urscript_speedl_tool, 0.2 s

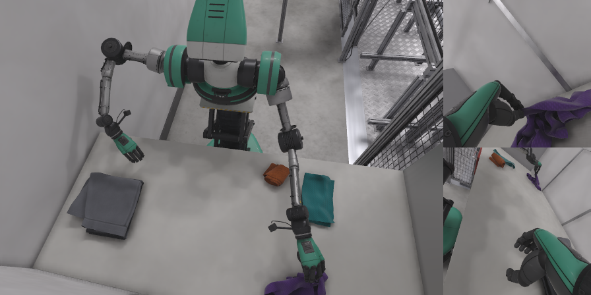R -504 1052 584, 1 100 -1, 73 -1 -68, 48, tips 15 16 124, 21 78 125, 4 78 125, -12 79 122, -27 81 109. L 226 1010 30, 11 75 -65, -11 66 74, 0, tips 14 -38 125, 21 -51 126, 9 -51 127, -13 -48 121, -28 -49 109. Base. Camera 1950, -7 87 49, 100 8 0

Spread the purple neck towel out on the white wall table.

speedl(in_tool([0.000, 0.000, 0.000, 0.00, 0.00, 0.00]), a=5) # right
rq_move(126) # right
set_thumb([0.000, 0.000, 0.000]) # right
set_index([0.000, 0.000, 0.000]) # right
set_middle([0.000, 0.000, 0.000]) # right
set_ring([0.000, 0.000, 0.000]) # right
set_little([0.000, 0.000, 0.000]) # right
speedl(in_tool([0.000, -0.009, -0.018, 0.00, 0.00, 0.00]), a=5) # left
rq_move(255) # left
set_thumb([0.000, 0.000, 0.000]) # left
set_index([0.000, 0.000, 0.000]) # left
set_middle([0.000, 0.000, 0.000]) # left
set_ring([0.000, 0.000, 0.000]) # left
set_little([0.000, 0.000, 0.000]) # left
set_base([0.000, 0.000, 0.00])
